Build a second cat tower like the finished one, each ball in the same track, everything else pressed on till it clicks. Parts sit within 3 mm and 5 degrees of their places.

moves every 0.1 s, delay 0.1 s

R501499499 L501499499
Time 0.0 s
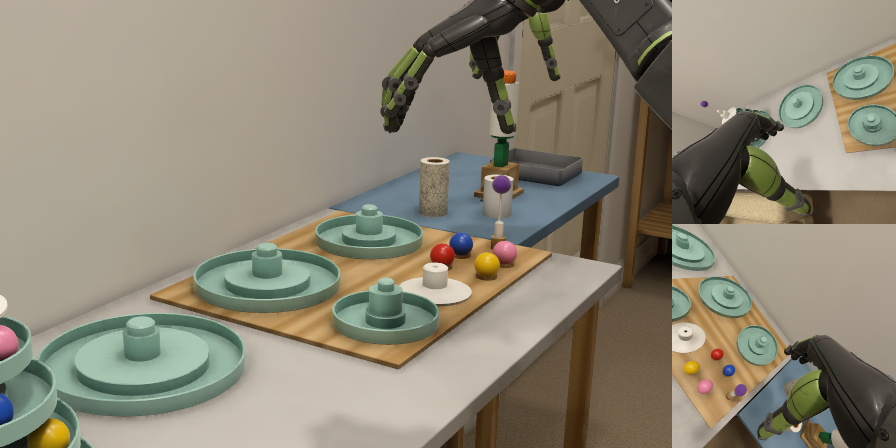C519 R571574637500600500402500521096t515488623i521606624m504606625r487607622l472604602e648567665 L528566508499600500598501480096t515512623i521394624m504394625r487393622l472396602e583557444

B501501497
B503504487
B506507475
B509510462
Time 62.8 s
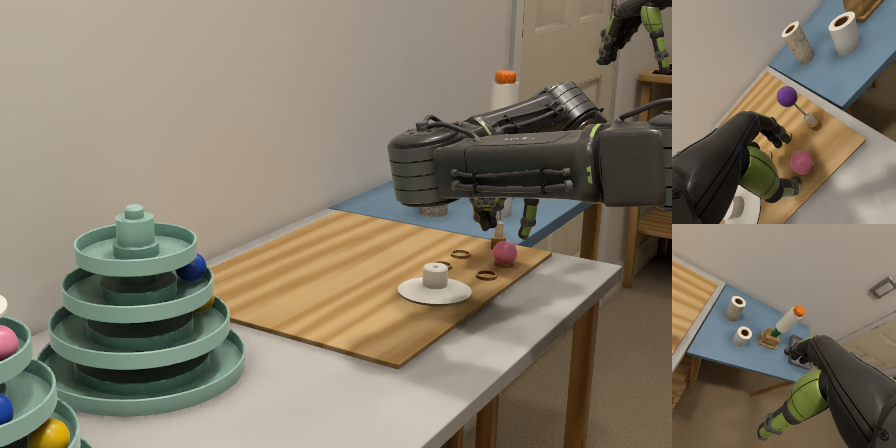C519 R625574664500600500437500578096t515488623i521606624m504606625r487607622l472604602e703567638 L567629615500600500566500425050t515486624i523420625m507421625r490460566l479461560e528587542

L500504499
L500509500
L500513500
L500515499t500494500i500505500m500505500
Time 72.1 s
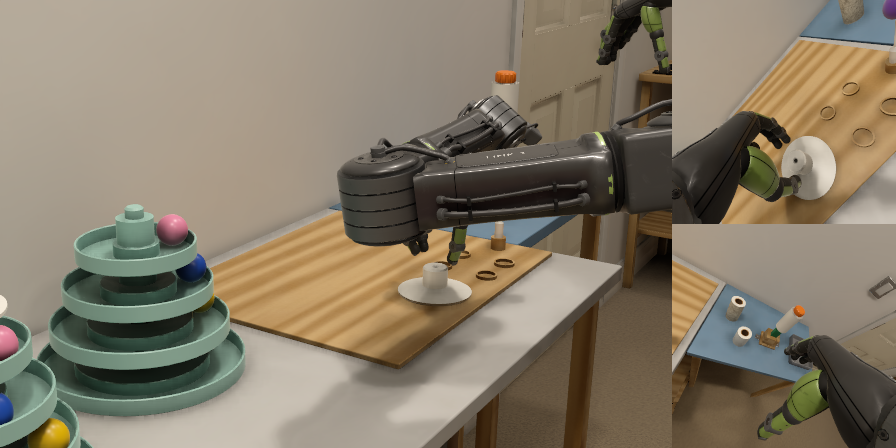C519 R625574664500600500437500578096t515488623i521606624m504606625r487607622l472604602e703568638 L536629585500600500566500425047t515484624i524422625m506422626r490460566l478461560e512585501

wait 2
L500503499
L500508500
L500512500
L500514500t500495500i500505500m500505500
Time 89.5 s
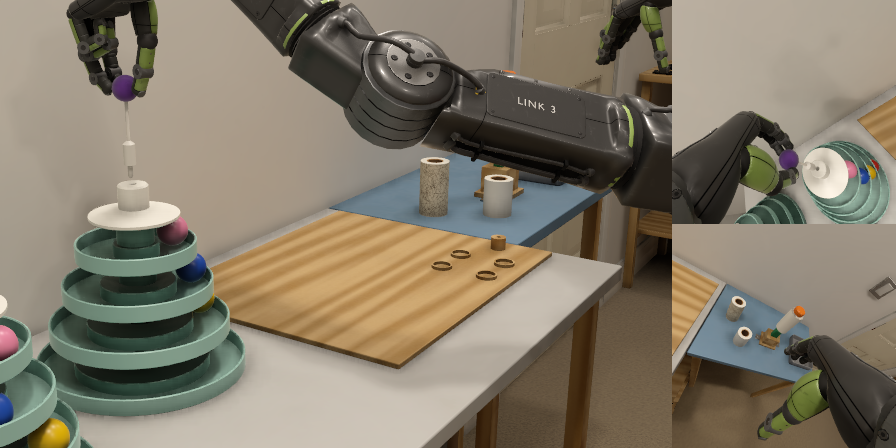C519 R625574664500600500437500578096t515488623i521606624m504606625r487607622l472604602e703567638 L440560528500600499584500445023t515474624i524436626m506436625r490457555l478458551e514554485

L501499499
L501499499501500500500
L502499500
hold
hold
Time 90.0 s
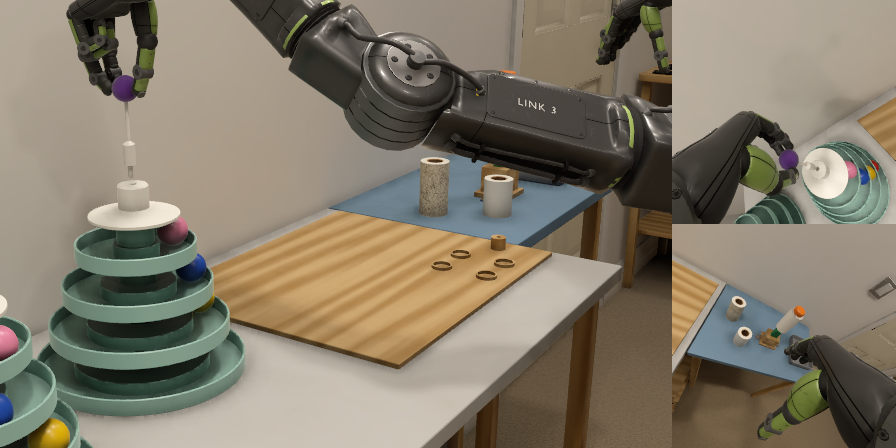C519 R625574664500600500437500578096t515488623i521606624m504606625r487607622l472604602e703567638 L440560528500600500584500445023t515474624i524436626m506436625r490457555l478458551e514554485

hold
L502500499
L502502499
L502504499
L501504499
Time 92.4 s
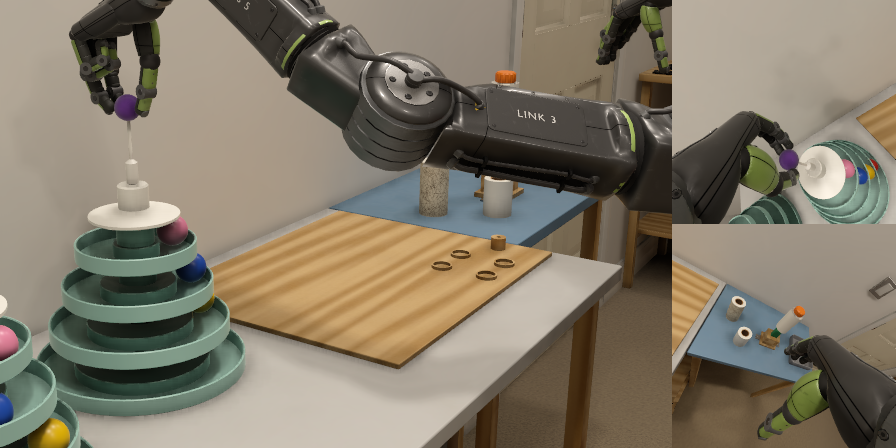C519 R625574664500600500437500578096t515488623i521606624m504606625r487607622l472604602e703567638 L440565528500600500584500445027t515476625i524434626m506434625r490457555l478458551e513558481

L501495500t500504500r500501504l500501503
L501491501t500501500i500498500m500497500r500502507l501502506
L501488501t500493500i500507500m500505500r500502509l501502507
L501487501t500493500
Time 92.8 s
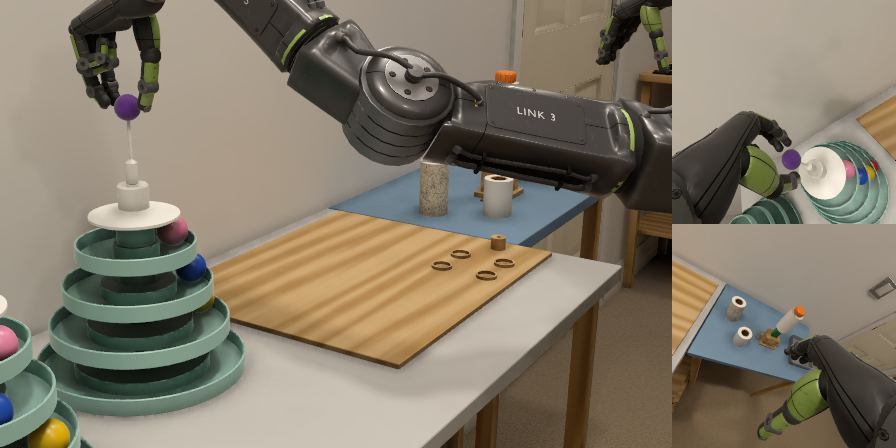C519 R625574664500600500437500578096t515488623i521606624m504606625r487607622l472604602e703567638 L440563528500600500584500445036t515479625i523428626m506428625r490459561l478460555e513557482

L501489500t500494500i500508499m500506500
L501492500t500495500i500508499m500506500l500500501
L501496499t500495500m500506500
Li500505500m500506500
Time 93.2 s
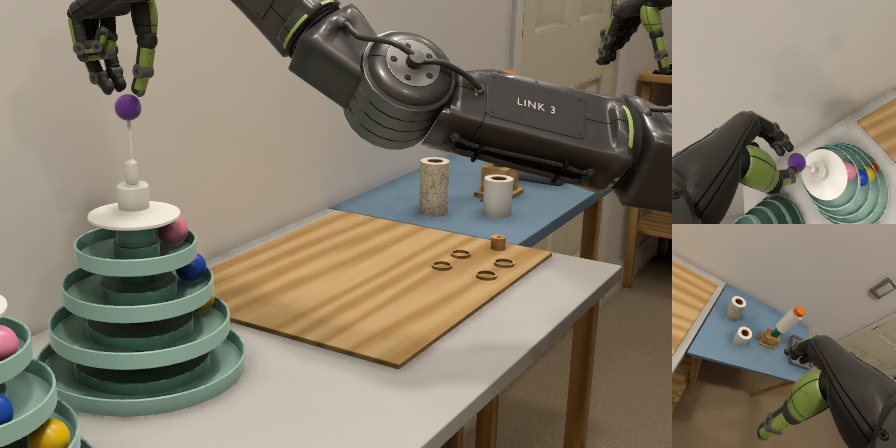C519 R625574664500600500437500578096t515488623i521606624m504606625r487607622l472604602e703567638 L440560528500600500584500445019t515471625i524439625m506436626r490460566l479461559e514554485

Lt500495500i500504500m500506500
Lt500495500
Lt500495500
L501501500t500496499i500502500m500503499r500500499
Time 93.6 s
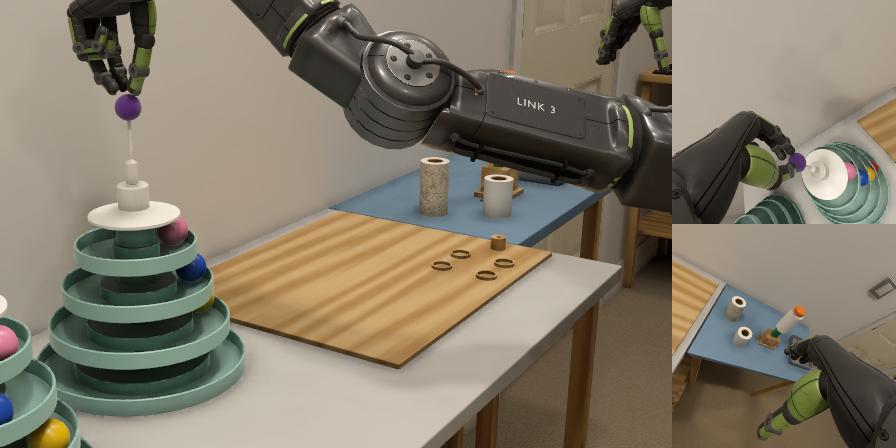C519 R625574664500600500437500578096t515488623i521606624m504606625r487607622l472604602e703567638 L440560528500600500584500445007t515466625i524443625m506443626r490460566l479461559e514554485

L501504500t500492497i499504499m500505498r500500498l500500498
L502509499t500499500i501500500m500500499r499500500l501500500
L502514499i500499500m500498500r500500501l500500501
L500520498499499499500t499501501m500498501r500500501
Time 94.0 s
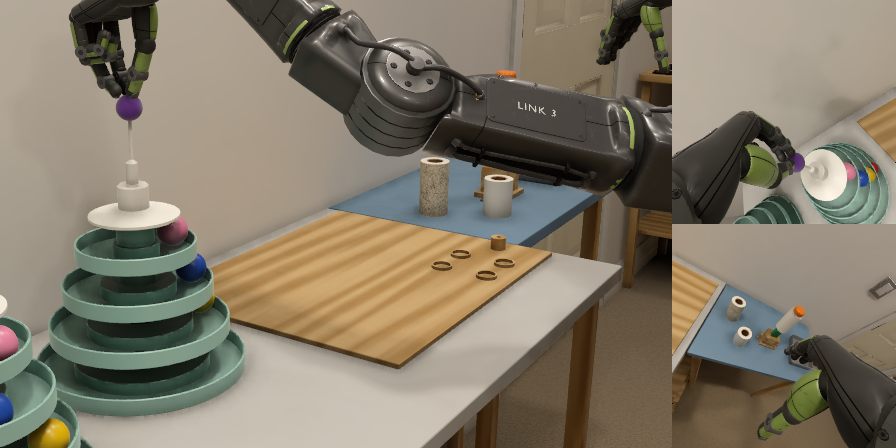C519 R625574664500600500437500578096t515488623i521606624m504606625r487607622l472604602e703567638 L440561529499600501584501445002t516462624i524445625m506445624r490460565l479461559e514556484

L498525499t500499500i500501500m500500501
L497525499t501495498i499503499m500503501r500499498l501500498
L496525498r500500497
Lr500500497l501500497
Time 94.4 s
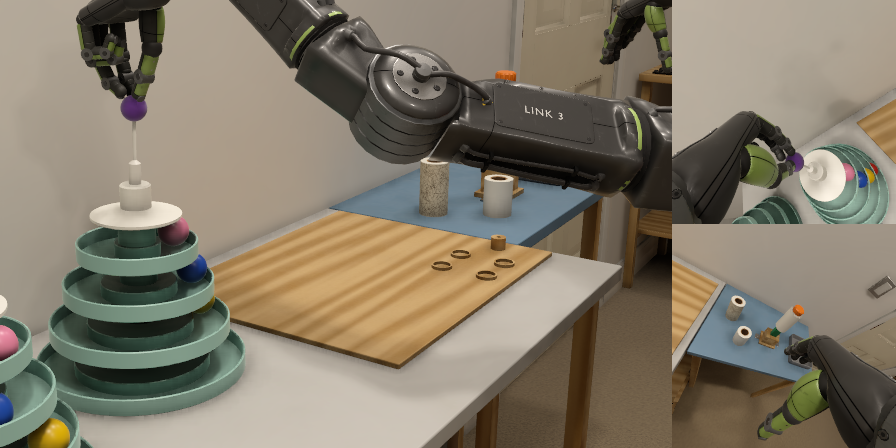C519 R627574664499600500437500578096t515488623i521606624m504606625r487607622l472604602e703567638 L441562529497600502584503445004t515463624i524445625m506444623r490460565l479461559e513558482

Lr500500497
Ll500499498
L495522497
L495513497
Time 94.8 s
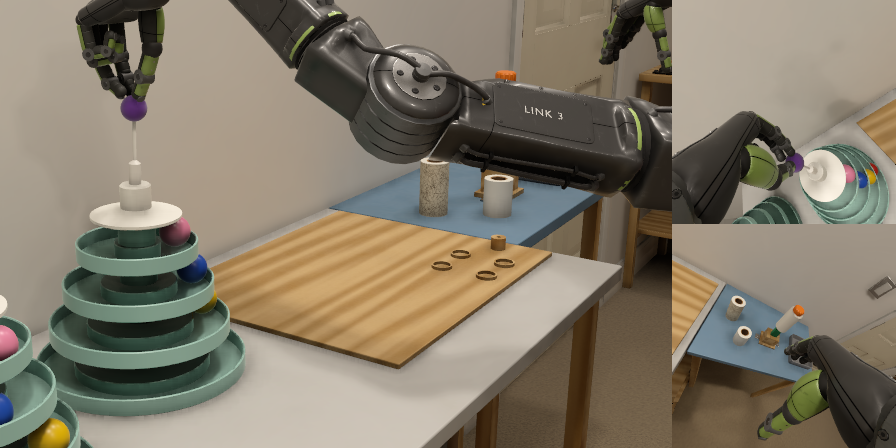C519 R626574664500600500437500578096t515488623i521606624m504606625r487607622l472604602e703567639 L441562529498600502584503445004t515464624i523445625m506445623r490460562l479460556e513558482

L495503498
L496493499
L500483499t500495499i500501500m500501500r500499499
L505472498t500504501i501495501m500495501r500500501l500500501
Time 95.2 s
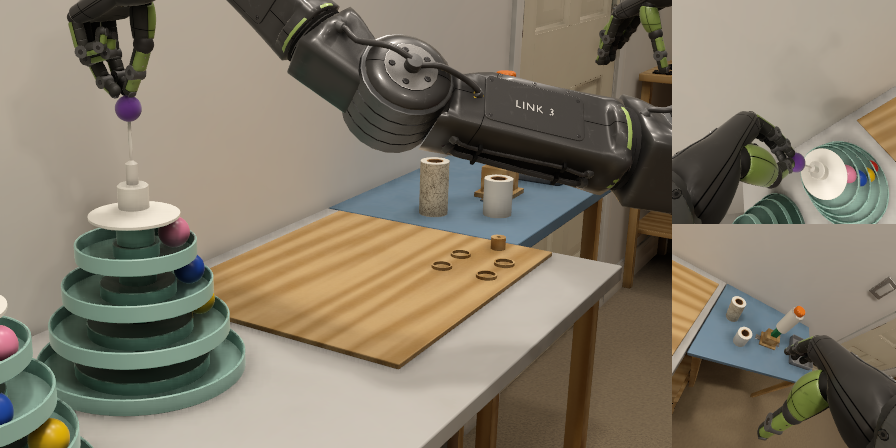C519 R625574664500600500437500578096t515488623i521606624m504606625r487607622l472604602e703568639 L439560529500600500584500446000t516459622i523447624m506446624r490460562l479460556e514555486

L512467497t499515502i501486501m500486501r500500502l500501502
L523470495t499519502i501483501m500483501r499499503l500501504e504489492
L532478493r500500502l500501503e502501478
L538488490t500508500i500493500r500500502
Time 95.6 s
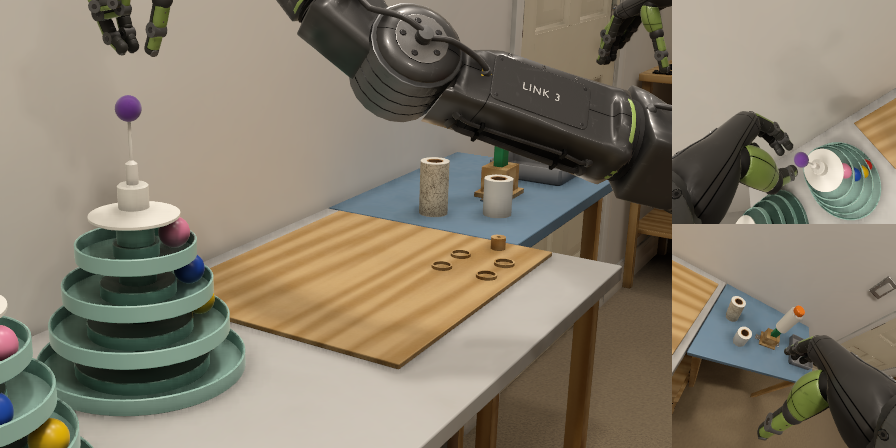C519 R625574664500600500437500578096t515488623i521606624m504606625r487607622l472604602e703567638 L446547527500600500584500446026t515473625i524432626m506432625r490459564l479461558e515548487

L539495490m500498500
L531498493r500501501
L521499496
L511499498
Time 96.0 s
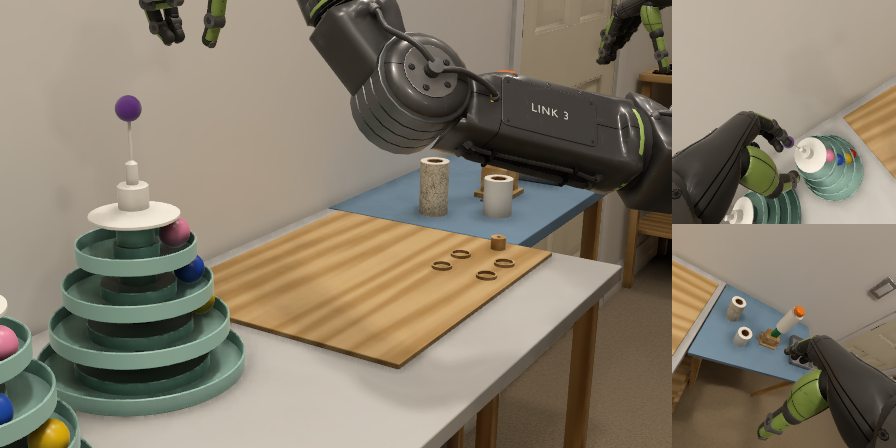C519 R625574664500600500437500578096t515488623i521606624m504606625r487607622l472604602e703567638 L460545524499600500584501446035t515478624i524428625m506428625r490460566l478461559e516553476

hold
hold
L497500500t500497500i500503500m500502500
L493501501t500495500i500505500m500505500
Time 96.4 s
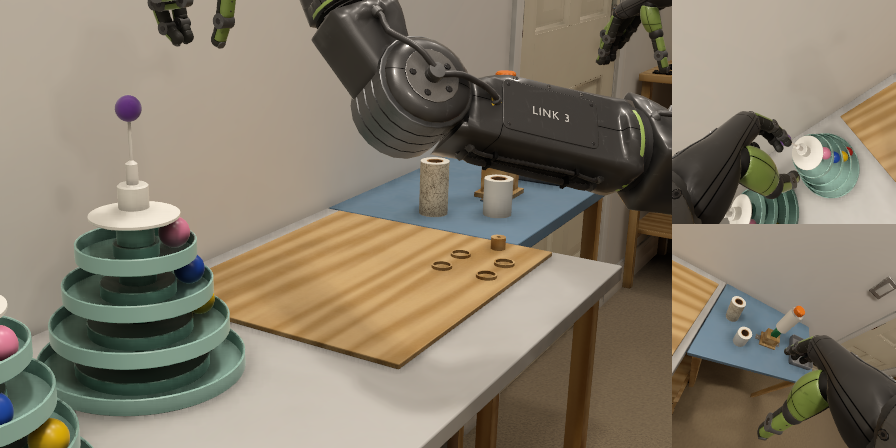C519 R625574664500600500437500578096t515488623i521606624m504606625r487607622l472604602e703567638 L461545524500600500584500446035t515478624i524428625m506428625r490460566l478461559e516554475

L487503503t500495500i500505500
L482504505t500496500i500506500m500505500
L477505505t500496500i500506500m500505500
L474507506t500496500i500506500m500505500
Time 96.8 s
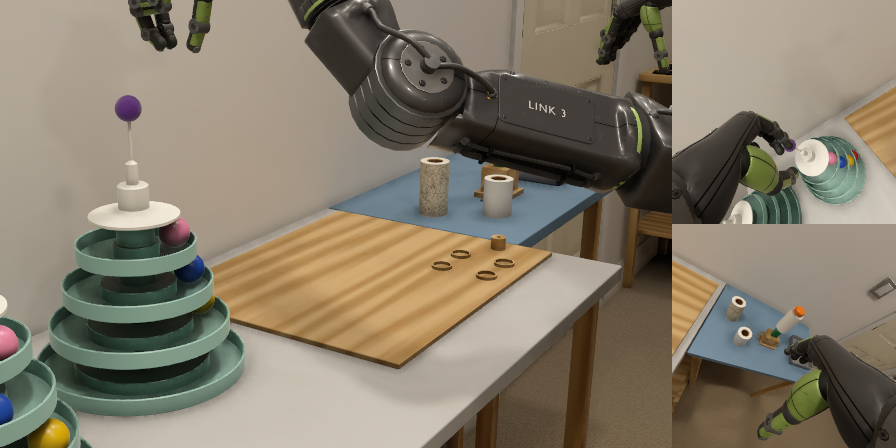C519 R625574664500600500437500578096t515488623i521606624m504606625r487607622l472604602e703567638 L454547525500600500584500446023t515473624i524435626m506434625r490460566l478461559e515553478

L474509506t500496500i500506500m500505500
L475511505t500496500i500506500m500505500
L480512504t500496500m500505500
L487513503t500496500m500504500
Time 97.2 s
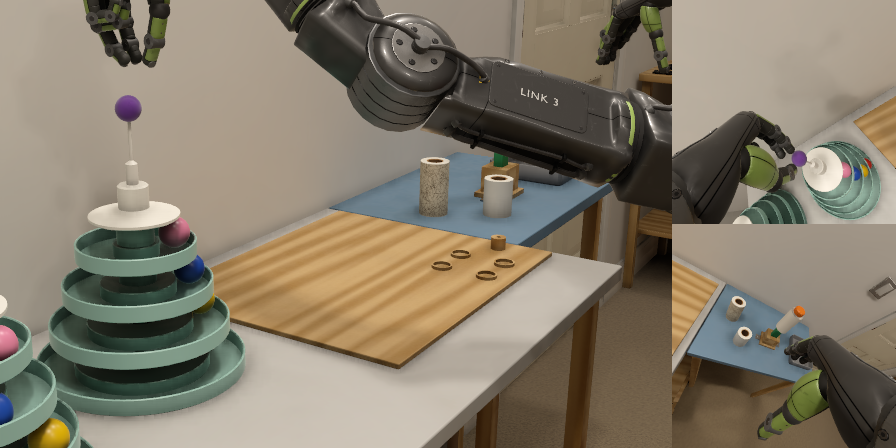C519 R625574664500600500437500578096t515488623i521606624m504606625r487607622l472604602e703567638 L443552528501600500584499446012t515468624i524442626m506440625r490460566l478461559e515550486

L493511501t500496500
L498508499t500497499i500502499m500502499
L501503499t500493497i499504498m500504498r500499498l501499498
Lt500499500i500499500m500500501r500500501l501500500
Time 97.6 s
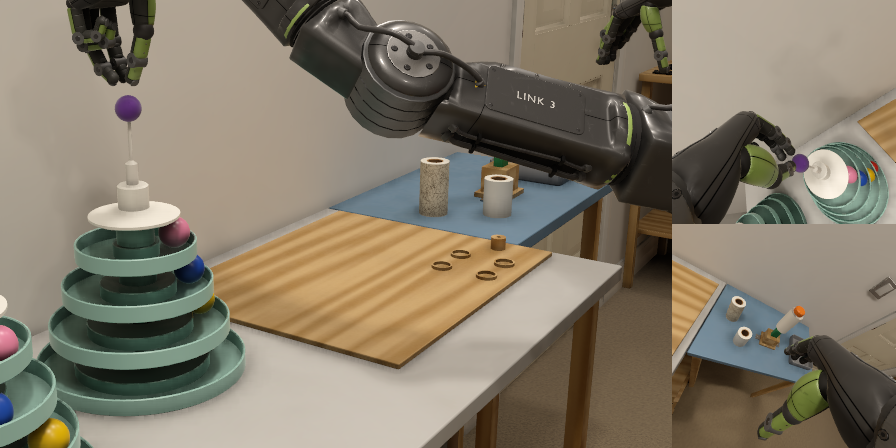C519 R625574664500600500437500578096t515488623i521606624m504606625r487607622l472604602e703567638 L440557528500600500584500446004t515463624i524445625m506444625r490460566l478461559e514552487

Li500498501m500499501r500500501
L501499500l500500501
hold
L502503500
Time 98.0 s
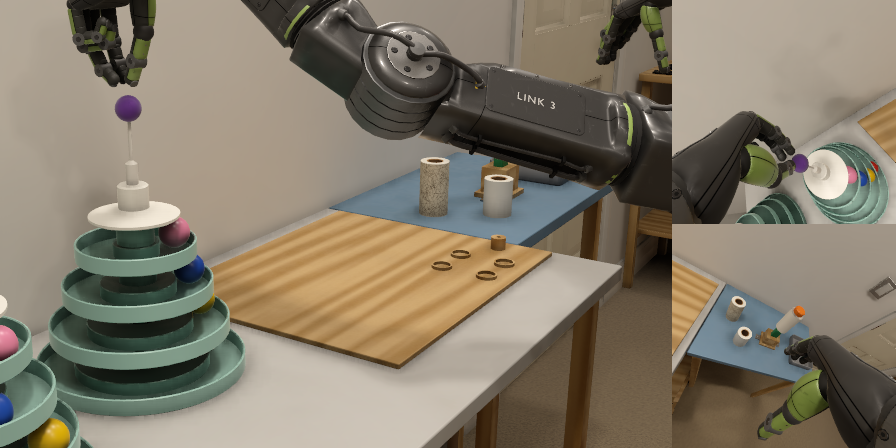C519 R625574664500600500437500578096t515488623i521606624m504606625r487607622l472604602e703567638 L440557528500600500584500446004t515463624i524443626m506444625r490460566l479461559e514552487

L503507500
L502509499
L501509499
L499509498
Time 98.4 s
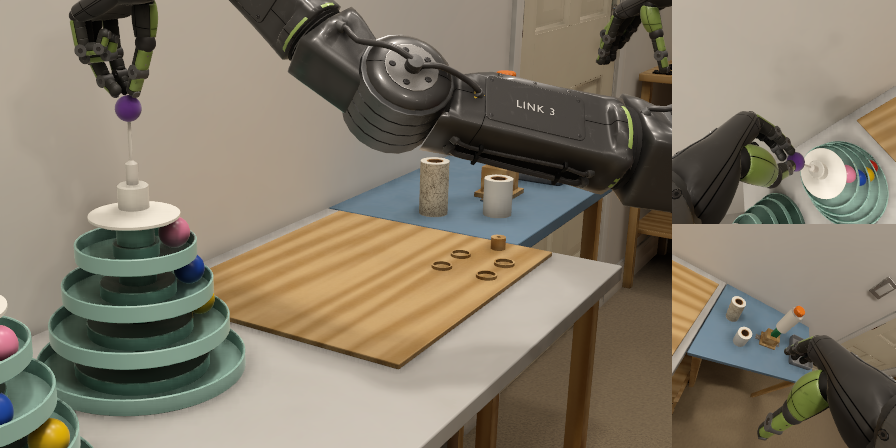C519 R625574664500600500437500578096t515488623i521606624m504606625r487607622l472604602e703567638 L440561528500600500584500446004t515463624i524443626m506444625r490460566l479461559e514555485

L498511498
L498514498
L497518498
L495521498t499499500
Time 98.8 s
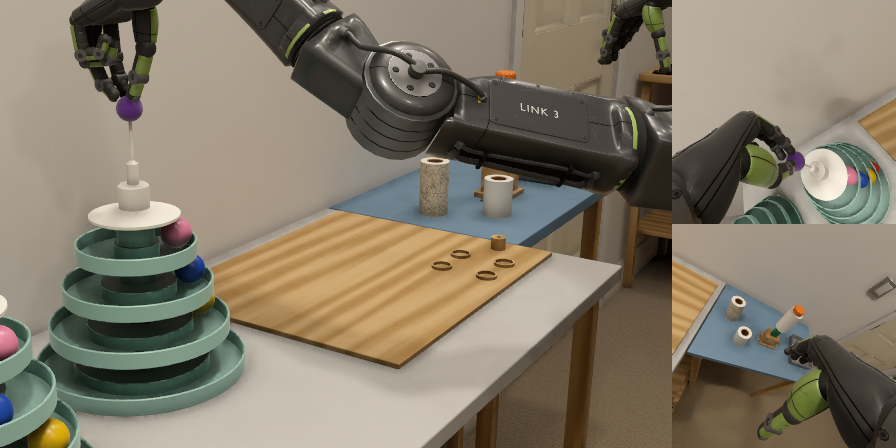C519 R626574664500600500437500578096t515488623i521606624m504606625r487607622l472604602e703567638 L440562528498600501584502446006t516463624i524443626m506442625r490460566l479461559e513557484

L494523497
Lt500497500i500504499m500503499
L494523498t500494498i499506498m500506497r500500498l500500498
Lr500500497
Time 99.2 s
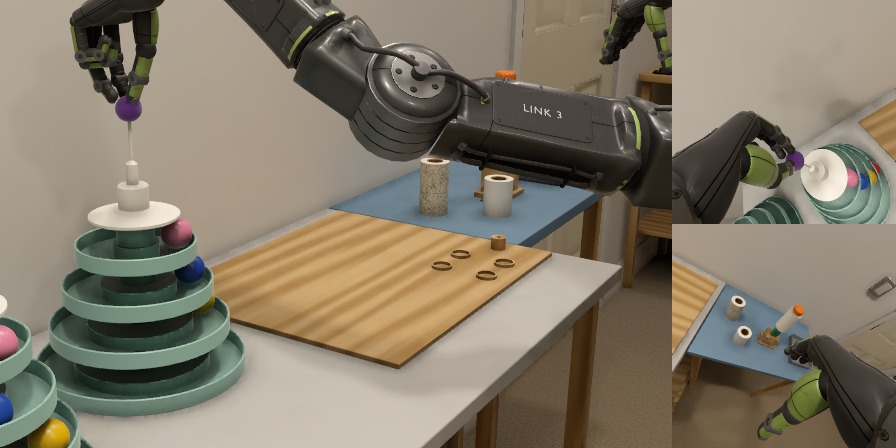C519 R626574664500600500437500578096t515488623i521606624m504606625r487607622l472604602e703567638 L440562528498600502584503445007t515463624i524442626m506440626r490460566l479461559e513557483

Ll500500497
L494521498r500500497
L496516499r500499498l500499498e501503494
L498510499i499505499m500505498
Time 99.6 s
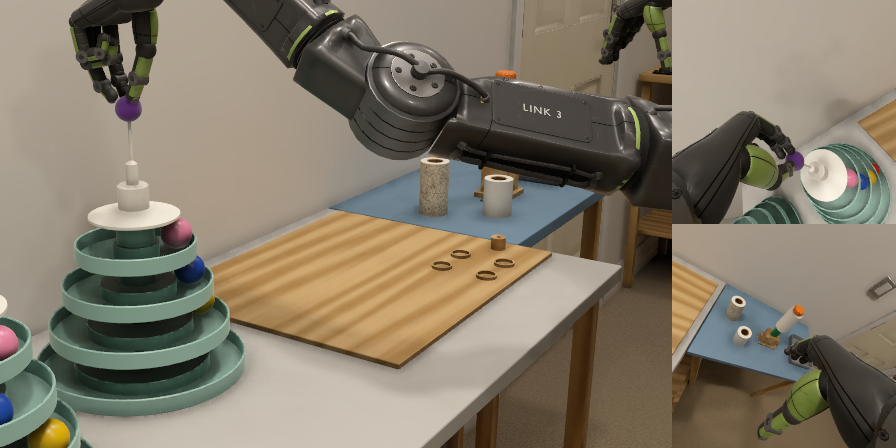C519 R626574664500600500437500578096t515488623i521606624m504606625r487607622l472604602e703567639 L440562528498600502584502445007t515463623i524443626m506440626r490460562l479461556e513557484

L500503500t501499500i499500500m500501499r499500500l501500500
L502497500t500508501i500491500m500493500r500500502l501501502
L502496500t500515501i500485500m500487500r500500502l501502503
Lt500516501i500485500r500500502l500500503
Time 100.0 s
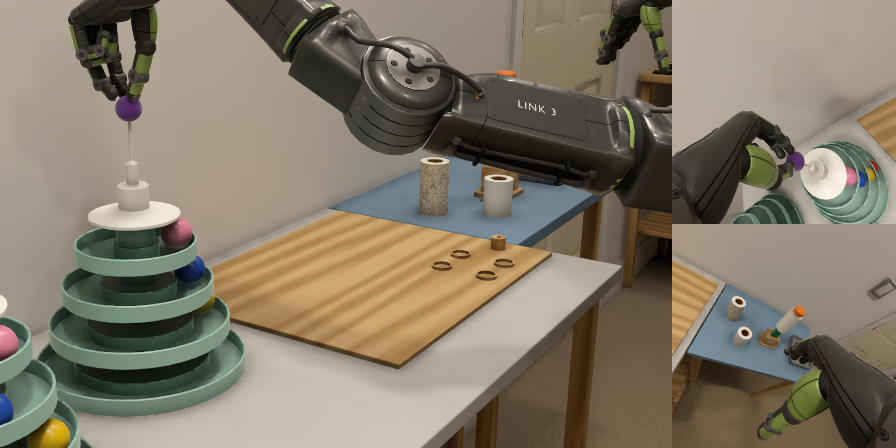C519 R625574664500600500437500578096t515488623i521606624m504606625r487607622l472604602e703568638 L440561528500600500584500446013t515466624i524439626m506438625r490460563l479461557e514555484

Lt500510500i500492500r500500502l500500502
Lt500504500r500500502
L501500500
L501502500
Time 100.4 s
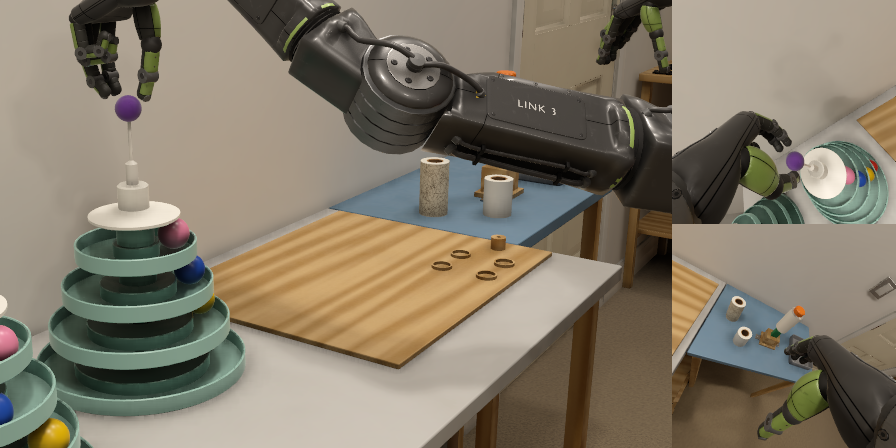C519 R625574664500600500437500578096t515488623i521606624m504606625r487607622l472604602e703567638 L440561528500600500584500446036t515479624i524428626m506428625r490460565l479461559e514555484

L501504500
L501505500
L501505500
L501506499t500494500i500506500m500505500
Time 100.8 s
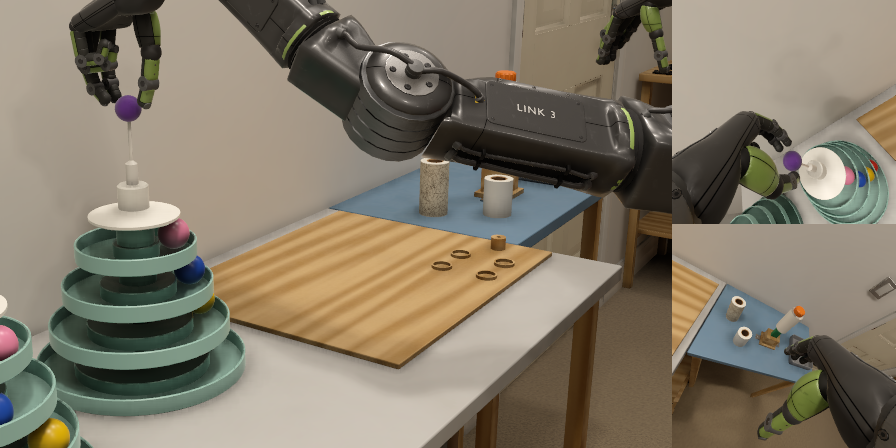C519 R625574664500600500437500578096t515488623i521606624m504606625r487607622l472604602e703567638 L440564529500600500584500446036t515479624i524428626m506428625r490460566l479461559e514556483

L501505499
L501504499t500494500i500506500m500505500
Lt500495500i500506500m500506500
Lt500501500i500502500m500505500
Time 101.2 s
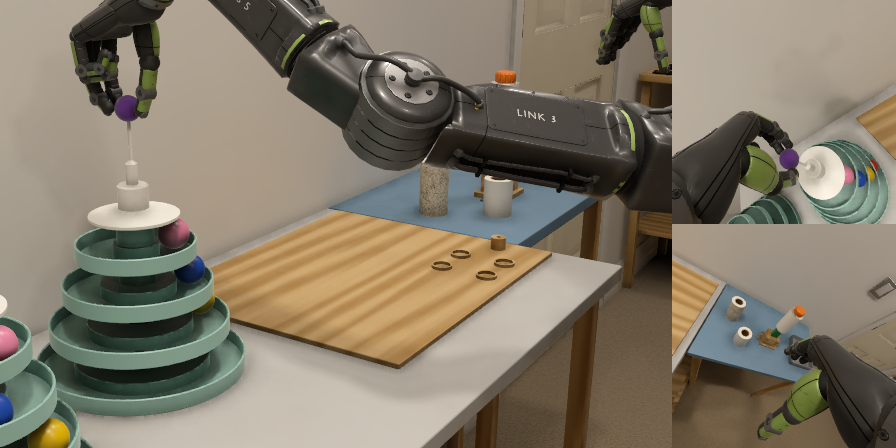C519 R625574664500600500437500578096t515488623i521606624m504606625r487607622l472604602e703567638 L440566528500600500584500446026t515474625i524433626m506433626r490460566l479461559e513558482

Lt500501500m500506500
Lt501494499i499504499m500502499
Lt501486497i499507498m500503498r500500498l500499498
Lt501484496r500500497l501500497
Lt501486497i499507498m500504498l501500497
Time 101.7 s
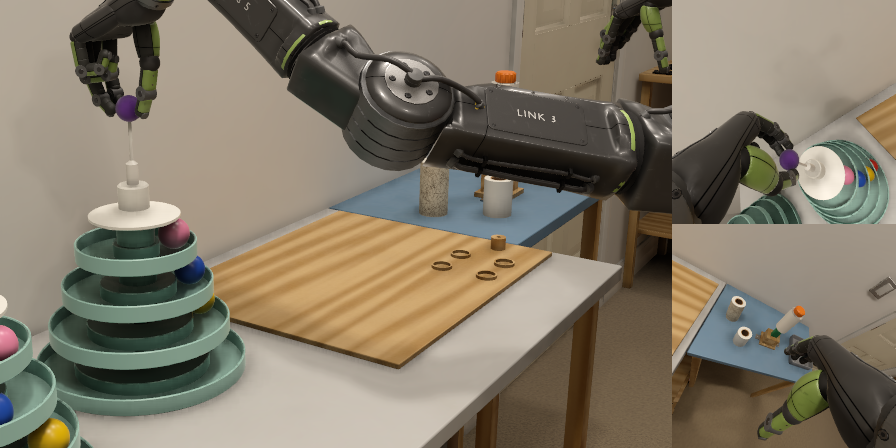C519 R625574664500600500437500578096t515488623i521606624m504606625r487607622l472604602e703567638 L440566529500600500584500446024t515475625i524435626m506436626r490460565l479461559e513558482

Lr500500497l501500497
Li499508498m500505498r500500497
Ll500500498
Lr500500497l500500498
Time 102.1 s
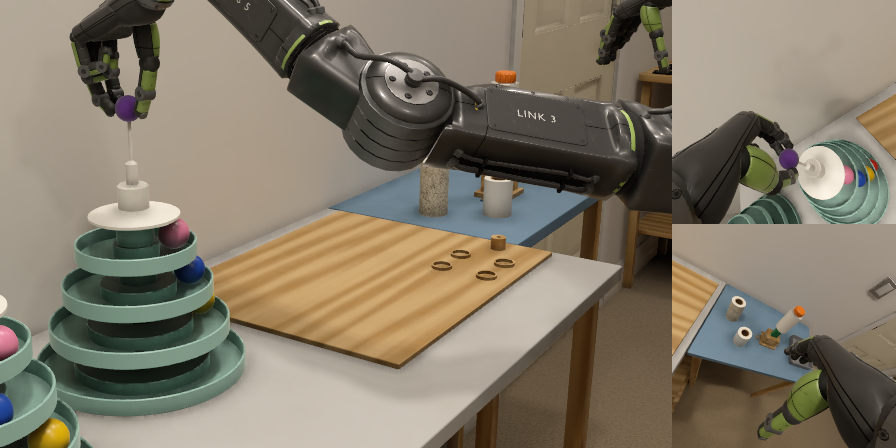C519 R625574664500600500437500578096t515488623i521606624m504606625r487607622l472604602e703567638 L440566528500600500584500446023t515473625i524435626m506436625r490460561l479461555e513558482

Lt501486497l500500498
Lt502486496r500499497l500499498
L501500500i498509498m499506498l500499498
Lt502485496
Lr499499499l500499499
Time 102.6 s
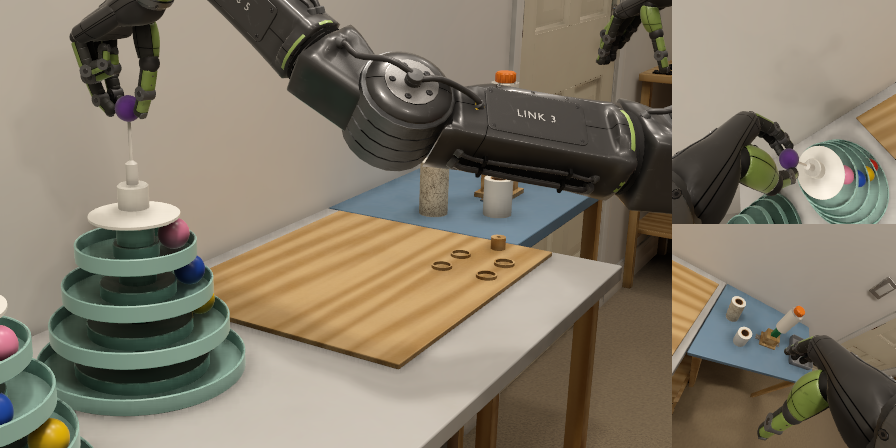C519 R625574664500600500437500578096t515488623i521606624m504606625r487607622l472604602e703567638 L440566529500600500584500446023t515473624i524435626m506436625r491459557l479460552e513558482

Lt502483495i499510497m500507497
Lr499499499l500499499
L501499500r500499499
L502497500m500506498
L502496500
L502495500
hold
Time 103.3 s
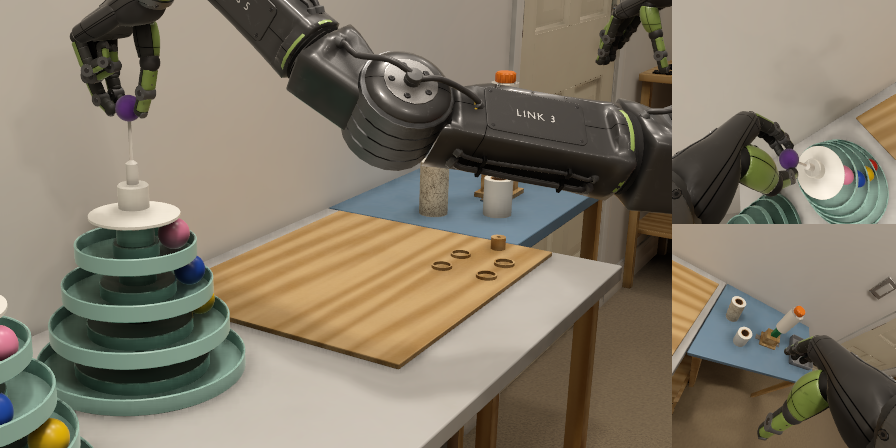C519 R625574664500600500437500578096t515488623i521606624m504606625r487607622l472604602e703567638 L440566529500600500584500446023t515473624i524435626m506436625r490458556l478458551e513558482

hold
hold
hold
hold
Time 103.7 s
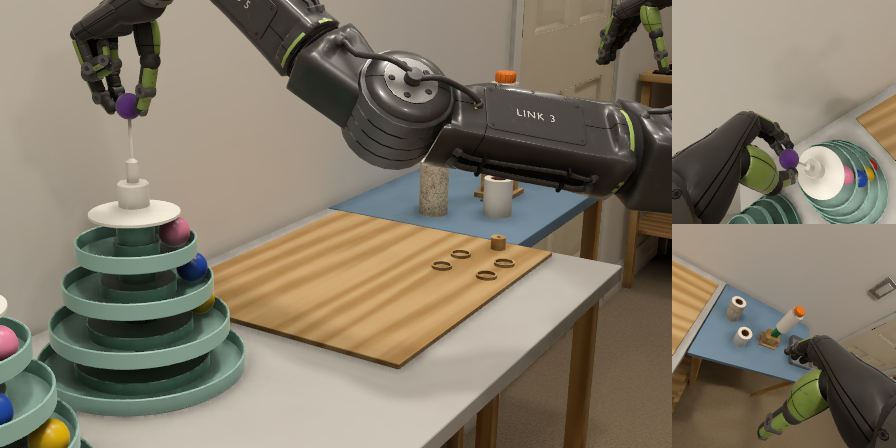C519 R625574664500600500437500578096t515488623i521606624m504606625r487607622l472604602e703567638 L440565529500600500584500446023t515473624i524435626m506436625r490458556l478458551e513558482

L502497500
L502495500
L502492500
L502492500
L502492499
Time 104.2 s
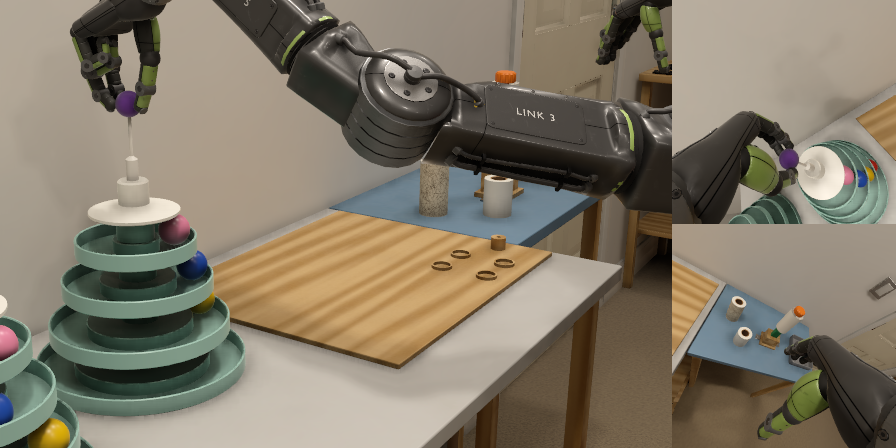C519 R625574664500600500437500578096t515488623i521606624m504606625r487607622l472604602e703567638 L440564529500600500584500446023t515473624i524435626m506436625r490458556l478458551e513557482

hold
hold
L502501500
L501503500
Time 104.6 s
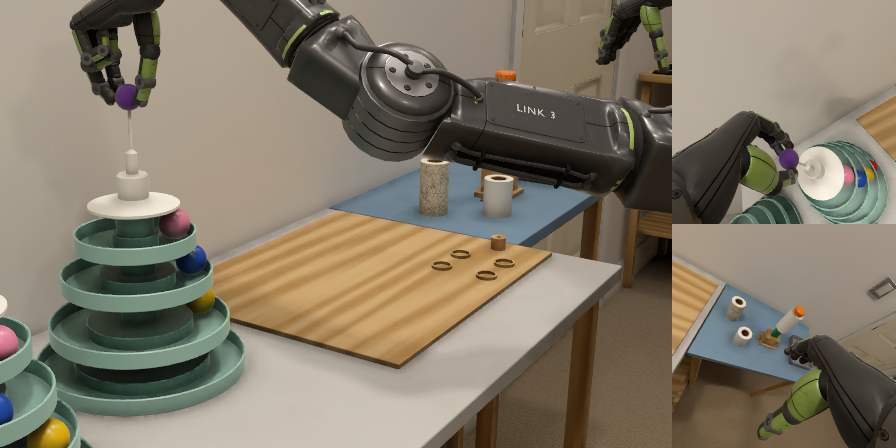C519 R625574664500600500437500578096t515488623i521606624m504606625r487607622l472604602e703567638 L440563529500600500584500446023t515473624i524435626m506436625r490458556l478458551e514556483

L501504500
L501503499
L501502499
L501501500
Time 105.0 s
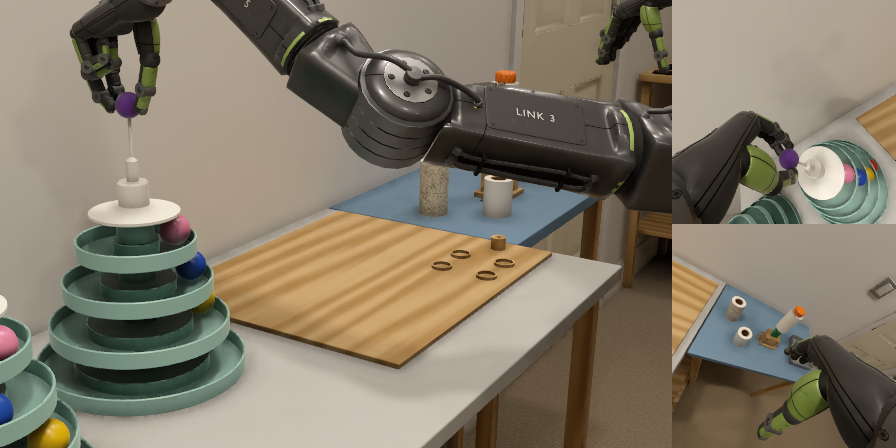C519 R625574664500600500437500578096t515488623i521606624m504606625r487607622l472604602e703567638 L440565529500600500584500446023t515473624i524435626m506436625r490458556l478458551e513558482

hold
hold
hold
L501500500t501492499i499505499m500503499
Lt501500500i500500501m500501500
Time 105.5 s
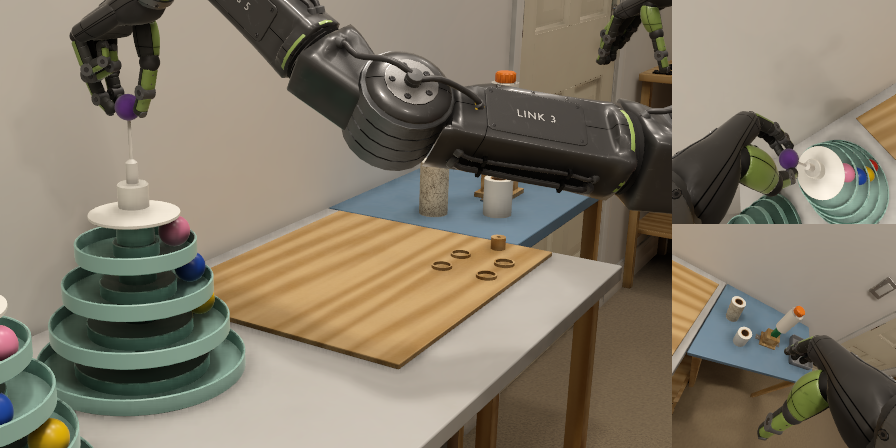C519 R625574664500600500437500578096t515488623i521606624m504606625r487607622l472604602e703567638 L440566529500600500584500446023t514474624i524435626m506436625r490458556l478458551e513558482

L501499499t500502500i500498500m500498500
Lt500504500i500496500m500495500
Lt500505500i500492499m500493500r500501502l500501501
Li499494499r500503503l501502505
Lt501500500i499497499r500502506l500501504
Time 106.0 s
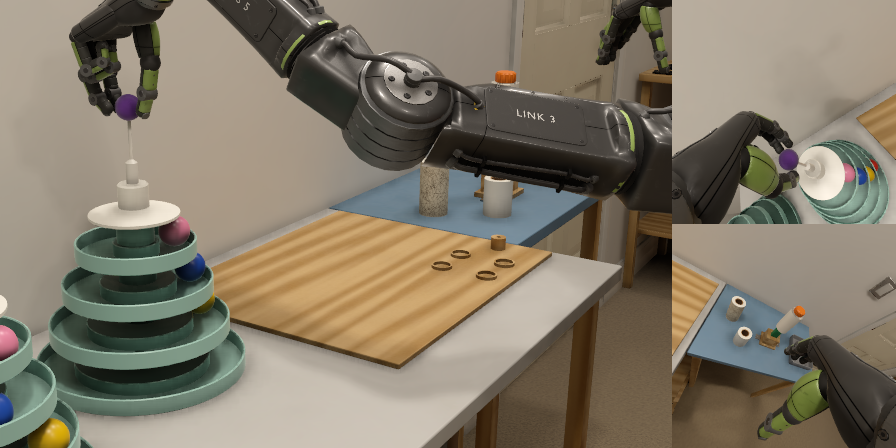C519 R625574664500600500437500578096t515488623i521606624m504606625r487607622l472604602e703567638 L440566529500600500584500446034t514479625i524429626m506430625r490458557l478459551e513558482

Ll501502504
Li500501500r500500503l500501505
Lr500500502
L501498500r500500502
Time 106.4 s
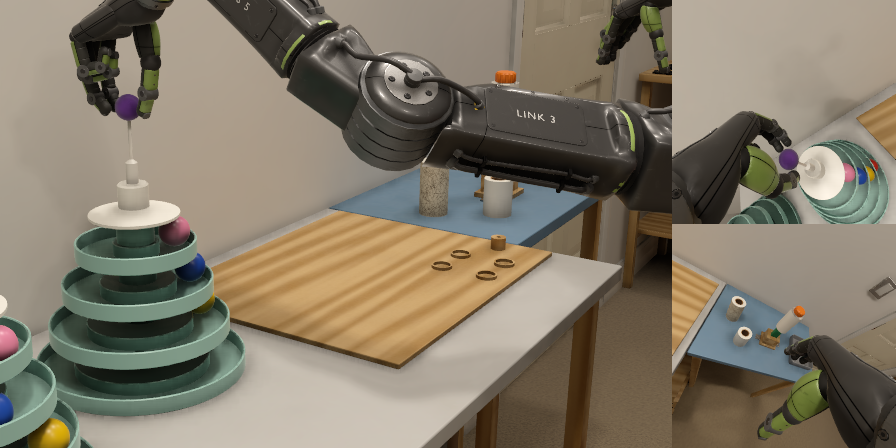C519 R625574664500600500437500578096t515488623i521606624m504606625r487607622l472604602e703567638 L440566529500600500584500446035t515478624i524428625m506428626r490460562l478461557e513558482

L502496500r500500502
L502493500r500500502
L502488500r500500502
L502486499t500495500i500504500m500505500
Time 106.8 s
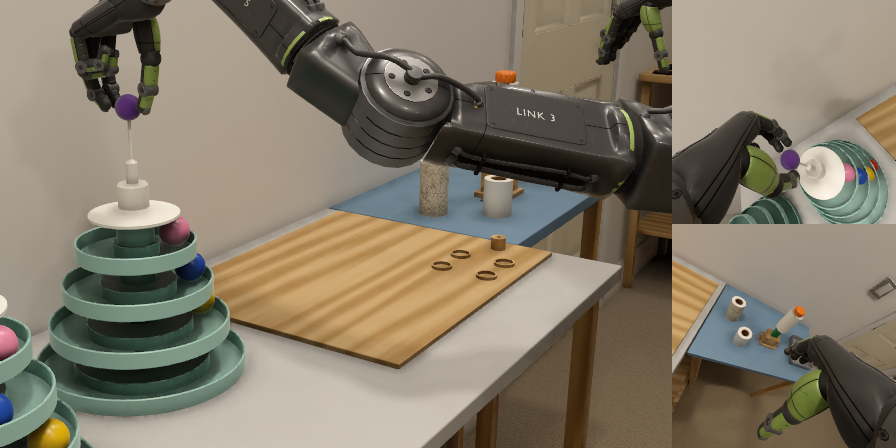C519 R625574664500600500437500578096t515488623i521606624m504606625r487607622l472604602e703567638 L440564529500600500584500446034t515478624i524429625m506428626r490460565l478461559e513558482

L502487499
L502490500t500495500i500504500m500506500
L501492500t500495500i500504500m500506500
Lt500496500i500504500m500506500
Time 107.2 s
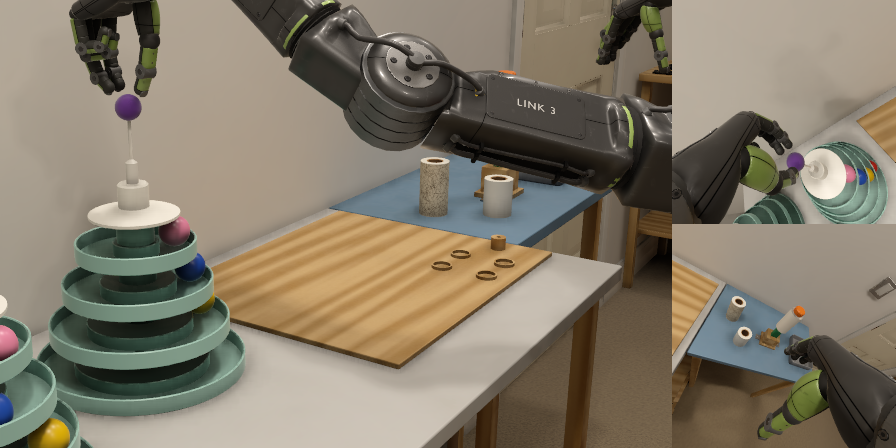C519 R625574664500600500437500578096t515488623i521606624m504606625r487607622l472604602e703567638 L440560529500600500584500446024t515473624i524433625m506434626r490460566l478461559e514554485

Lt500496500i500505500m500506500
Lt500496500i500505500m500506500
Lt500495500i500505500
L501500499t500495500i500505500
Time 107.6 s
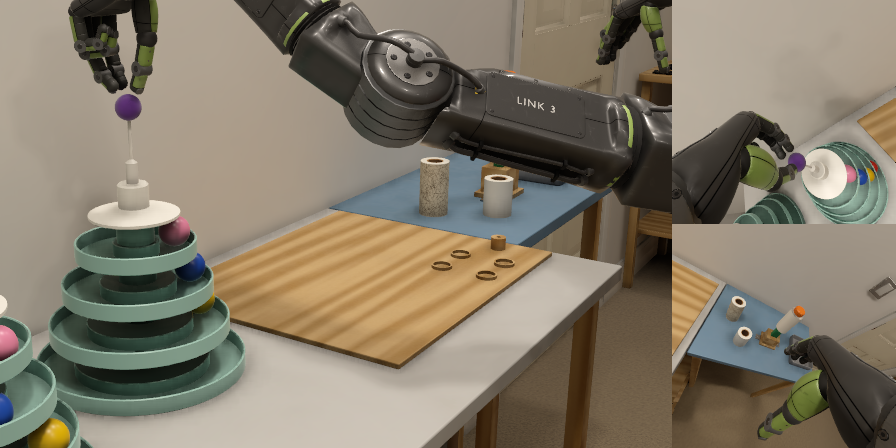C519 R625574664500600500437500578096t515488623i521606624m504606625r487607622l472604602e703567638 L440559529500600500584500446013t515468625i524439625m506442626r490460566l478461559e514554486

L501501500t500499500i500501500
L501503500t500495498i499503499m500503498r500500499
L501506499t500499500i500501500m500501500r500500501
L500508498t500494498i500503499m500503498r500499500
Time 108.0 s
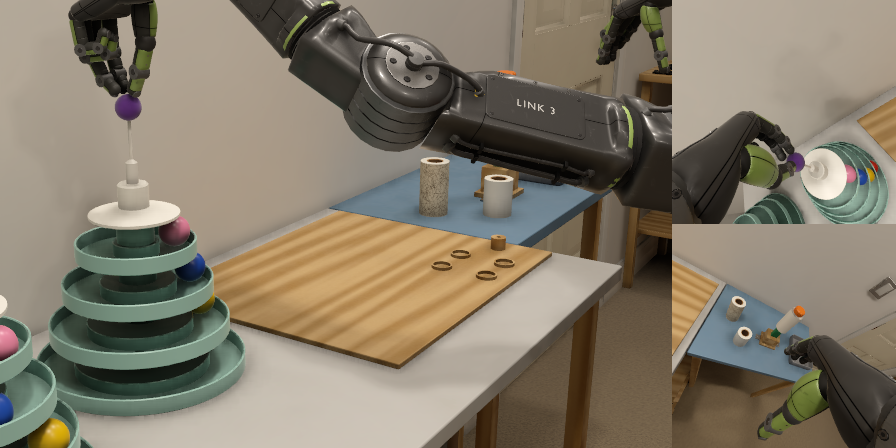C519 R625574664500600500437500578096t515488623i521606624m504606625r487607622l472604602e703567638 L440561529500600500584500446005t516463624i523442625m506444625r490460565l478461559e514555485

L499511498t501490497i499505499m500504499r500499498l501499498
L498515497t501488496i499505498m500504499r500500497
L496519497t500495499i500501500m500502500r500500497l501499497
L494522497r500500497
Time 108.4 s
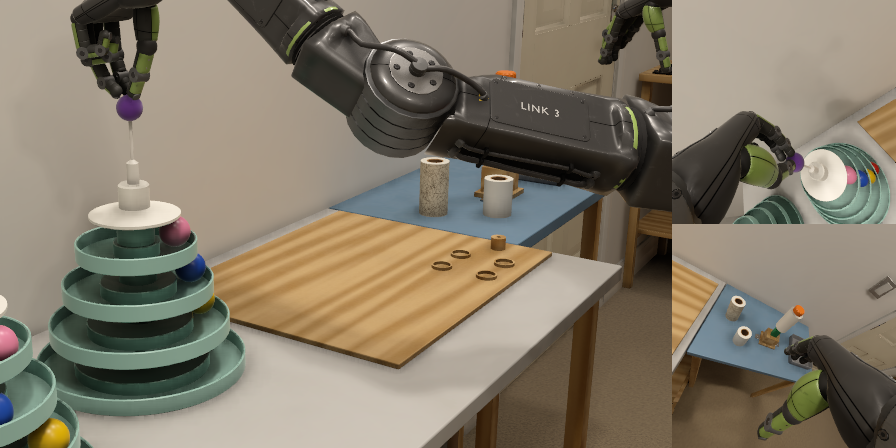C519 R626574664500600500437500578096t515488623i521606624m504606625r487607622l472604602e703567638 L440561529498600501584502445002t516462624i523446624m506445624r490460564l479460557e513556484

L493524496l500500498
L493525496
hold
hold
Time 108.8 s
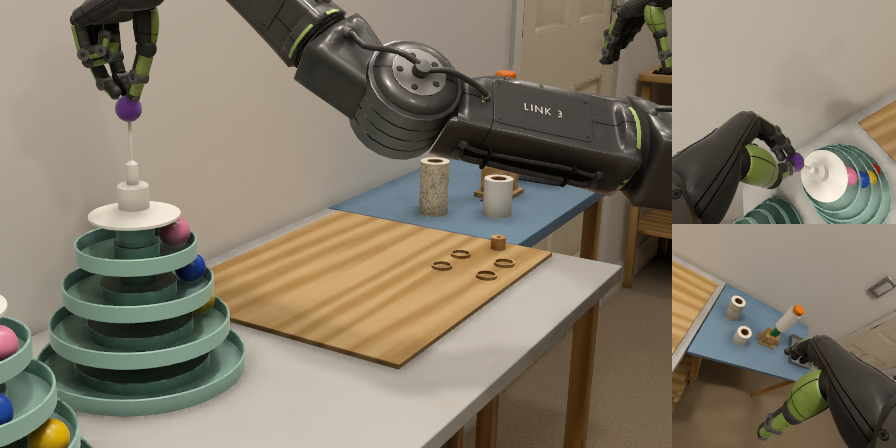C519 R627574664499600500437500578096t515488623i521606624m504606625r487607622l472604602e703567639 L440562528498600502584503445003t515463624i523445625m506444623r490460561l479460555e513557484

hold
L494525497
hold
hold
